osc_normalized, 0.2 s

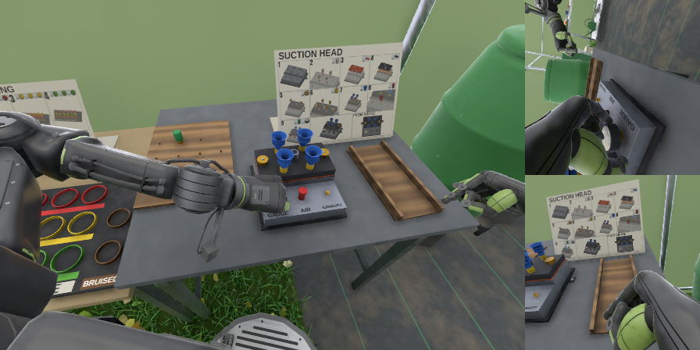R 442 -348 105, -4 72 -70, 100 8 2, 0, tips 21 44 80, 17 47 124, 6 43 74, -10 40 66, -22 39 60. L 390 50 71, 57 5 -82, -8 100 0, 32, tips 14 -17 124, 14 -86 125, 7 -44 74, -10 -40 66, -21 -39 59. Base. Head 10 49. Camera 99 10 506, 65 12 -75, 18 -98 0

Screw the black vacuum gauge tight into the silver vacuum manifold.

[-0.005, 0.007, 0.004, 0.000, 0.000, 0.000, 1.00, 0.000, 0.000, 0.000, 0.000, 0.000, 0.000, 0.000, 0.000, 0.000, 0.000, 0.000, 0.000, 0.000, 0.000, 0.000, 0.031, -0.089, -0.001, -0.001, -0.004, 0.000, 0.45, 0.000, 0.000, 0.000, 0.005, 0.022, -0.005, 0.000, 0.000, 0.000, 0.000, 0.000, 0.000, 0.000, 0.000, 0.000, -0.004, 0.002, 0.002, 0.000, 0.000]
